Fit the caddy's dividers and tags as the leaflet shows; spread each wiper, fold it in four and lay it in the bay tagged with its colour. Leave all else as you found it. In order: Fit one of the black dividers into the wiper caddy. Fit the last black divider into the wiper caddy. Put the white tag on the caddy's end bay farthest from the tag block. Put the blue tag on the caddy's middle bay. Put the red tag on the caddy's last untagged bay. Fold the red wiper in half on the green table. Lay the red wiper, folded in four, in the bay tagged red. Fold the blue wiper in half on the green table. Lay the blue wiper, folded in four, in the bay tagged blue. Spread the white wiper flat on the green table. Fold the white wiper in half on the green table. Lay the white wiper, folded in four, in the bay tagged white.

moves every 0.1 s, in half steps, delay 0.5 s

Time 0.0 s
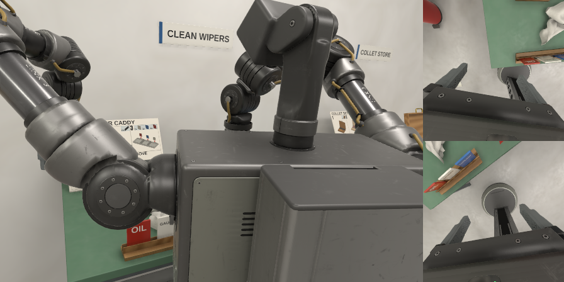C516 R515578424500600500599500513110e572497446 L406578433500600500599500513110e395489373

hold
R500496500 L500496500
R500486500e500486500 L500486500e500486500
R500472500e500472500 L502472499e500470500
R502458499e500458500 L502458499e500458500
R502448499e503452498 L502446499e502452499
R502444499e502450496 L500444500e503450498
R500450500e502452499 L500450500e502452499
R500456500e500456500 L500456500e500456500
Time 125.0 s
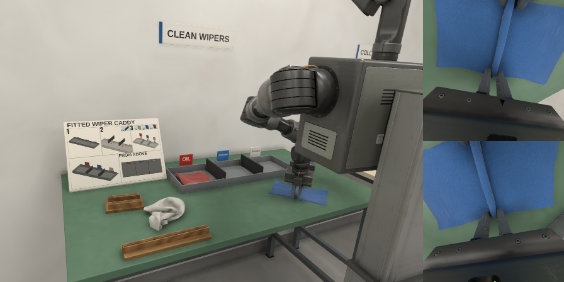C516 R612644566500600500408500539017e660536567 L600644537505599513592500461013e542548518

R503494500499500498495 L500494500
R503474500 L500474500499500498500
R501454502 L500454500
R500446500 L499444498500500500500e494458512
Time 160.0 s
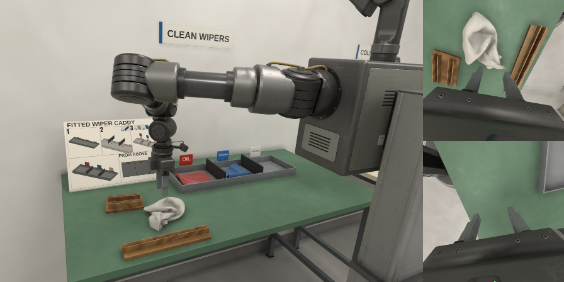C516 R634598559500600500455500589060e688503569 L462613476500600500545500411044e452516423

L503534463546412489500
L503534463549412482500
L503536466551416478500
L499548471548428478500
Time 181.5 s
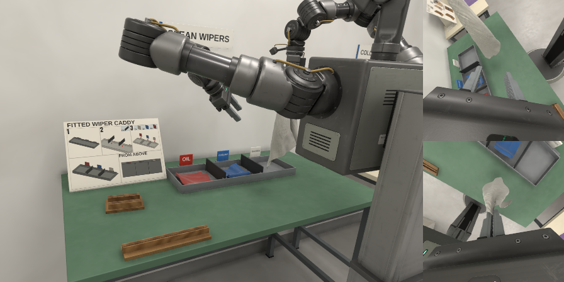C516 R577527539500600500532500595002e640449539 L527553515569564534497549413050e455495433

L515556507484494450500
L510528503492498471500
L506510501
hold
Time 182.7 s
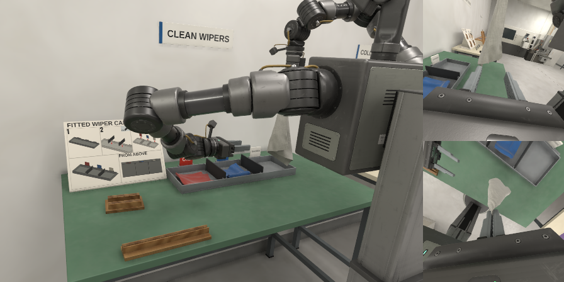C516 R577528539500600499532500595002e640449539 L535581519590503544544500410050e455536438

hold
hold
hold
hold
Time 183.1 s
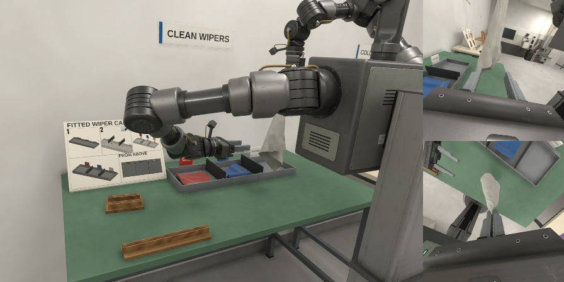C516 R577528539500600499532500595002e640449539 L535581519590503544544500410050e455536438

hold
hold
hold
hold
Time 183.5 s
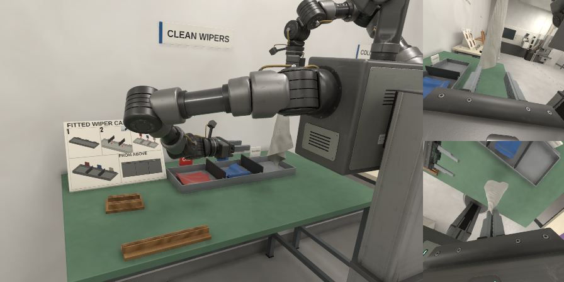C516 R576528539500600499532500595002e640449539 L535581519590503544544500410050e455536438

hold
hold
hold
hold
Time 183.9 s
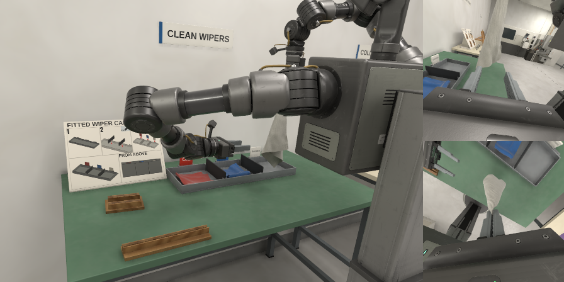C516 R577528539500600499532500595002e640449539 L535581519590503544544500410050e455536438

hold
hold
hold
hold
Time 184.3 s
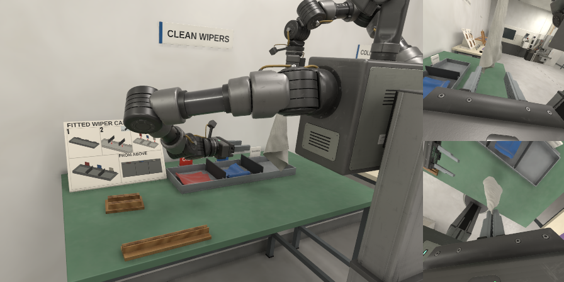C516 R577528539500600499532500595002e640449539 L535581519590503544544500410050e455536438

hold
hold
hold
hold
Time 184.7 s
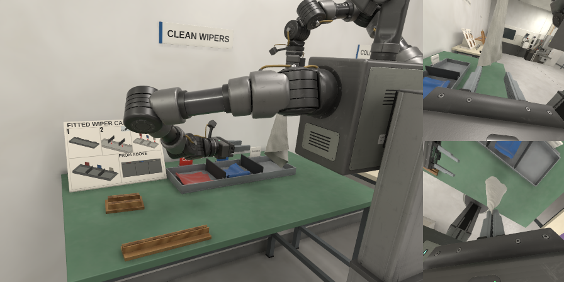C516 R576528539500600499532500595002e640449539 L535581519590503544544500410050e455536438

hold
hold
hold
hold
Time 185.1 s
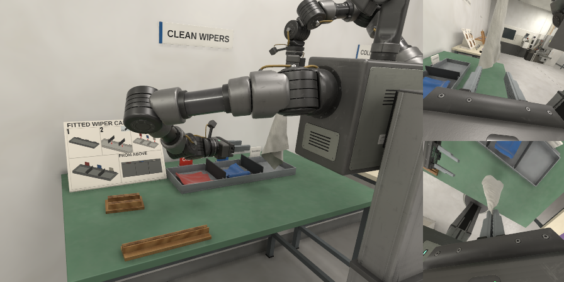C516 R576528539500600499532500595002e640449539 L535581519590503544544500410050e455536438

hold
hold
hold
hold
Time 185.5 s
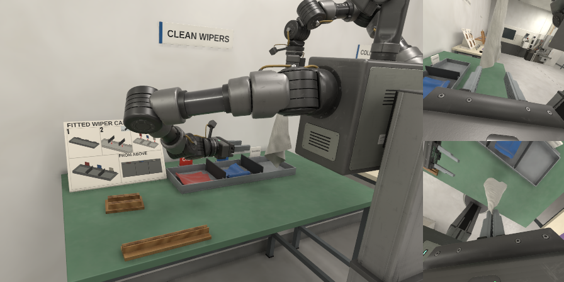C516 R576528539500600499532500595002e640449539 L535581519590503544544500410050e455536438

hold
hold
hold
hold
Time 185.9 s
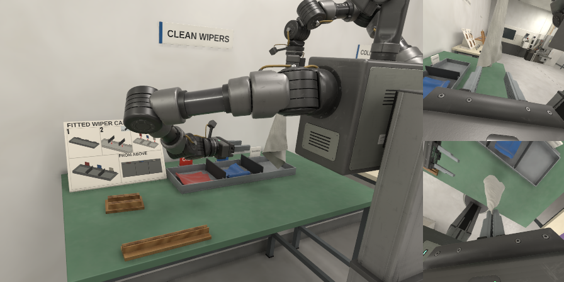C516 R576528539500600499532500595002e640449539 L535581519590503544544500410050e455536438

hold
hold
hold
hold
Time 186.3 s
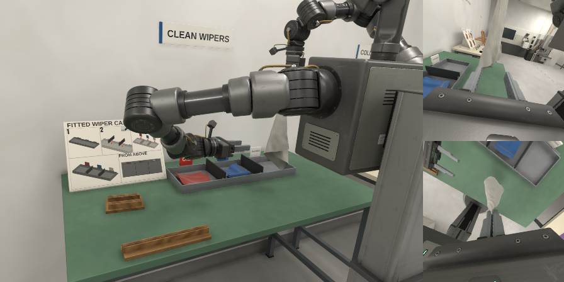C516 R576528539500600499532500595002e640449539 L535581519590503544544500410050e455536438

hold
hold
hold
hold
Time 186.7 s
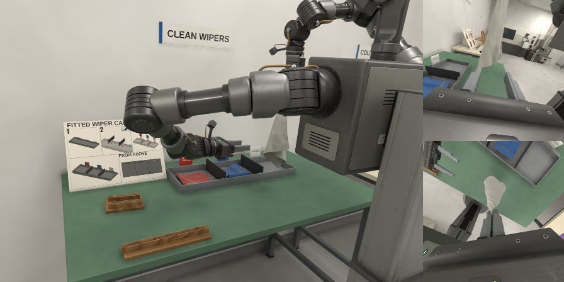C516 R576528539500600499532500595002e640449539 L535581519590503544544500410050e455536438

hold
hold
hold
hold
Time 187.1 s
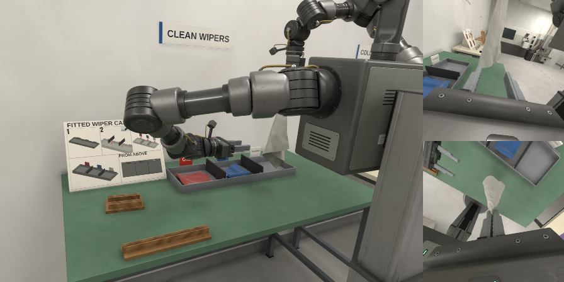C516 R576528539500600499532500595002e640449539 L535581519590503544544500410050e455536438

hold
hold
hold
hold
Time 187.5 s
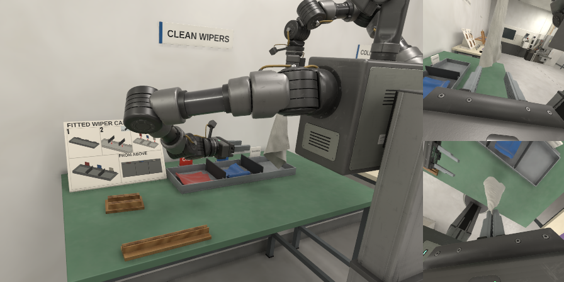C516 R576528539500600499532500595002e640449539 L535581519590503544544500410050e455536438

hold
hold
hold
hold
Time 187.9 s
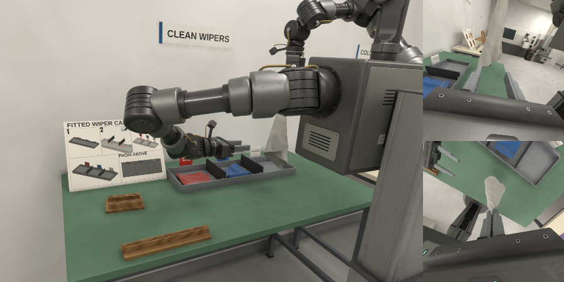C516 R576528539500600499532500595002e640449539 L535581519590503544544500410050e455536438

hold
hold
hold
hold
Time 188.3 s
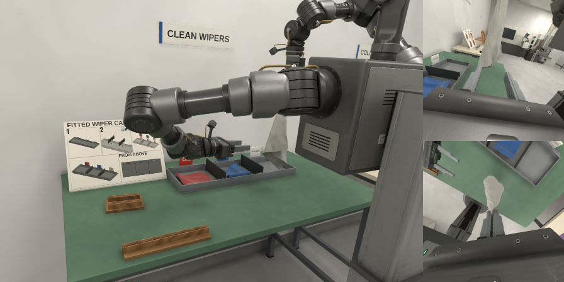C516 R576528539500600499532500595002e640449539 L535581519590503544544500410050e455536438

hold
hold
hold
R501500502500502500500 L507502503495496504482
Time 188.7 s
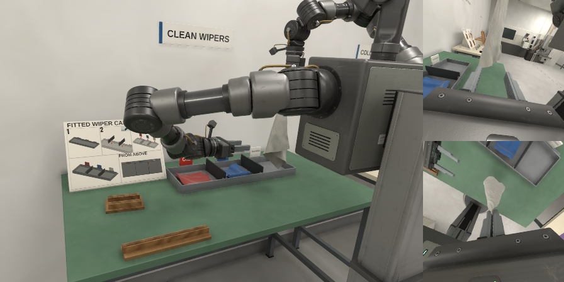C516 R576528539500600499532500595002e640449539 L535581519590503544544500410050e455536438

R501500504502504499500 L514504505491490509500
R499500508502510499500 L524508510486482515500
R498502511500516500500 L534512513481474519500
R496504515501522502500 L541514515480466520500
R497504520501526502500 L542514517482462520500
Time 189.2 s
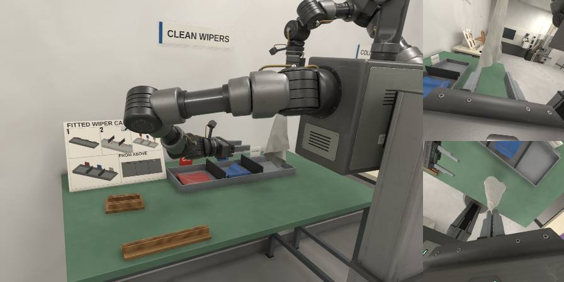C516 R576528539500600499532500595002e640449539 L535581519590503544544500410050e455536438

R496504525500530500500e493500497 L542514517484460519500e506512533
R494504529500534500500e494496492 L539512516486458515500
R492504530502538499500e492500496 L539510516489456513500
R492504530501540502500e491508504 L537510517495456511500
